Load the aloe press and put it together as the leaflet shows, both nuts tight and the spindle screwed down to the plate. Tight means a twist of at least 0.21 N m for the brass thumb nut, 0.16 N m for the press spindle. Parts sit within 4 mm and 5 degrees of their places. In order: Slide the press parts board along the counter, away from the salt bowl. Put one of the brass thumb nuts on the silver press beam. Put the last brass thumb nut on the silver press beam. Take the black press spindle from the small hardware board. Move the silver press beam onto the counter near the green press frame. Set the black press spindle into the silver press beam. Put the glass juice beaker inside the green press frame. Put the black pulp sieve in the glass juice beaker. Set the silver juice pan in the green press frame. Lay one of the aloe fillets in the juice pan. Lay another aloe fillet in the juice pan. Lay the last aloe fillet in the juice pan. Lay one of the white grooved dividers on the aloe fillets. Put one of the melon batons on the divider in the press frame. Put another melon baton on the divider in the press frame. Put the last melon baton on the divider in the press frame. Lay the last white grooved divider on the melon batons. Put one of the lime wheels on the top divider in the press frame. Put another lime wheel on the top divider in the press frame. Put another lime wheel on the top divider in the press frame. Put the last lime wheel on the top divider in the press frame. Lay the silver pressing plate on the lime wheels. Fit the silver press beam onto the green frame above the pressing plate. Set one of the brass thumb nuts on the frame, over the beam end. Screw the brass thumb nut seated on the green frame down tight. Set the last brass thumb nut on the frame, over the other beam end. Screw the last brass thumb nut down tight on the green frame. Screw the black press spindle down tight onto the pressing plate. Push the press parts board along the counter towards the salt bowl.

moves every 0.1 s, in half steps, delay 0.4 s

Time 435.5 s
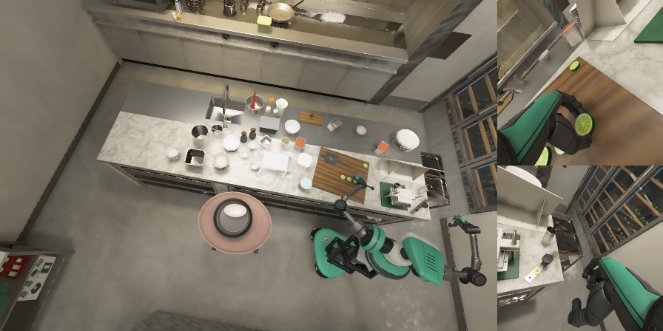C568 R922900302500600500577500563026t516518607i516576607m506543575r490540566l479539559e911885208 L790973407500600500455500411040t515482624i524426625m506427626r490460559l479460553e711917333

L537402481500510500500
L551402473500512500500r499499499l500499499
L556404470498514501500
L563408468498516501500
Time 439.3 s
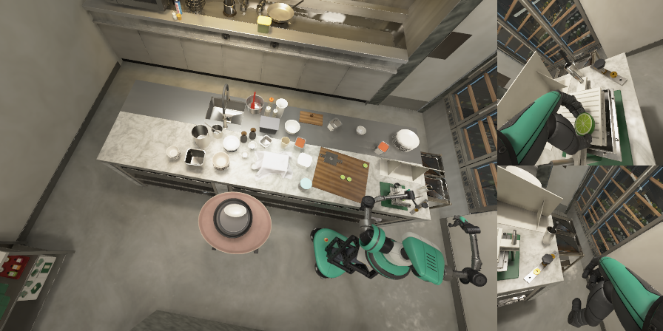C568 R922900302500600500577500563026t516518607i516576607m506543575r490540566l479539559e911884207 L869937358500600500406500465040t516481624i524426626m506427625r490457556l478458551e765908339

Lt500504500i500496500m500496500
Lt500503500m500496500r500501502l500501501
Lt500501500r500502506l501502505
Lr500501504l500501504
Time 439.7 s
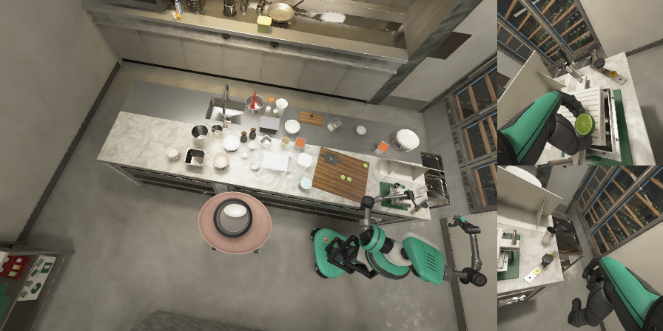C568 R922900302500600500577500563026t516518607i516576607m506543575r490540566l479539559e911884207 L869937358500600500406500465044t516483624i524424626m506425626r490457556l478458551e765908339

Lr500501507l501501506
hold
Lr500501504l501501504
Lr500500502
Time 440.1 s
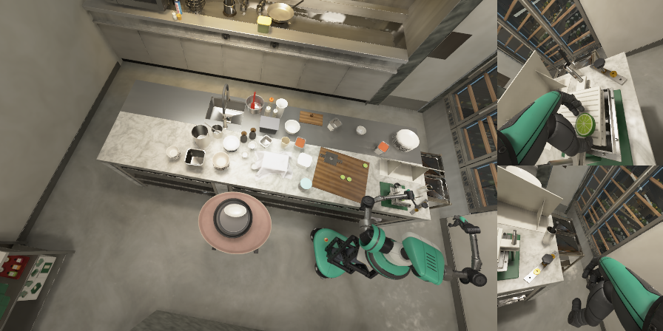C568 R922900302500600500577500563026t516518607i516576607m506543575r490540566l479539559e911884207 L870937358500600500406500465051t515486624i524421625m506421626r490459558l478460552e765908339

hold
hold
L500482500
L500460500
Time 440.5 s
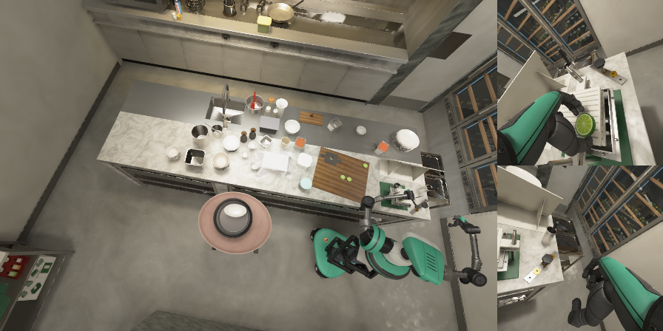C568 R922900302500600500577500563026t516518607i516576607m506543575r490540566l479539559e911884207 L870937358500600500406500465051t515486624i524420625m506420626r490460565l479461559e765908339

L500430500
L497414502t500502500i500497500m500497500
L485402511500496500500t500504500i500496500m500496500
L469410522500490500500
L442438540500480500500e464468518
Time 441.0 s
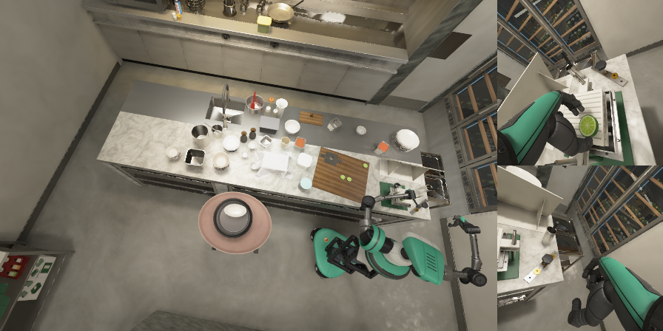C568 R922900302500600500577500563026t516518607i516576607m506543575r490540566l479539559e911884207 L870932358500600500406500465051t515486624i524420625m506420626r490460566l479461560e766906340

L421470555500472500500
L405494564498468501500
L403502563498468501500
L403506560500470500500
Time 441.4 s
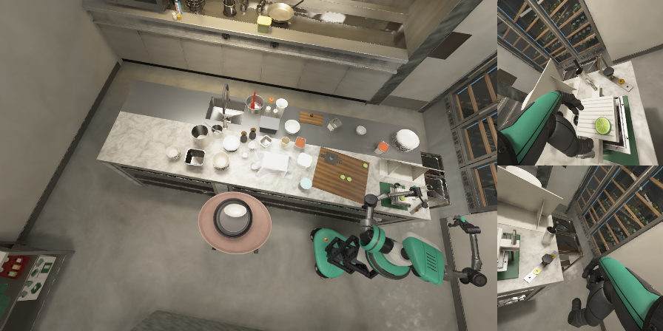C568 R922900302500600500577500563026t516518607i516576607m506543575r490540566l479539559e911884207 L866914361500600500408500461058t515489624i524417625m506417626r490460566l479461560e766899341

L405508559501470502500
L407514558501470502500e428504503
L406518557501470502500
L405528555500470500500
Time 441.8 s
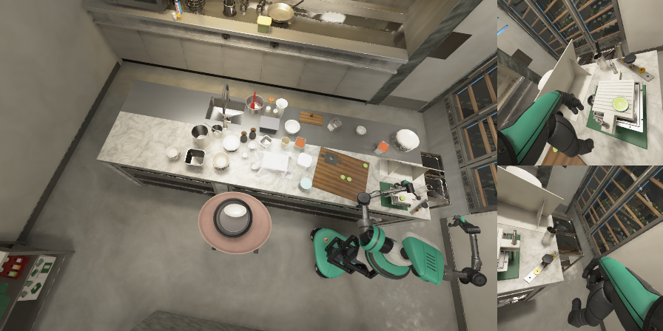C568 R922900302500600500577500563026t516518607i516576607m506543575r490540566l479539559e911884208 L847913373500600500418500442058t515490624i524417625m506417626r490460566l479461560e753898345

L408538553498472501500
L412550548498474501500
L416558546500476500500
L417564544500476500500
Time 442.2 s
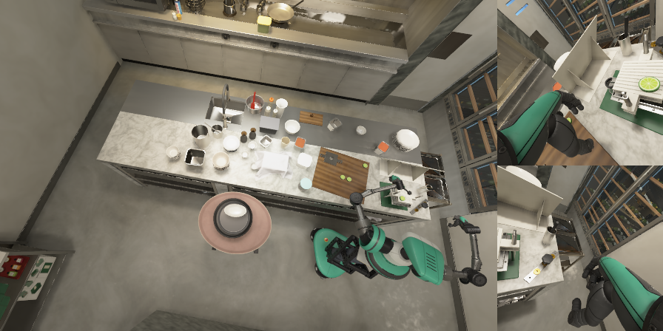C568 R922900302500600500577500563026t516518607i516576607m506543575r490540566l479539559e911884208 L828916385500600500432500426058t515490624i524417625m506417626r490460566l479461560e738900345

L418564543501476502500
L419566540501476502500e447508480
L419566540500476500500
L417568541500476500500
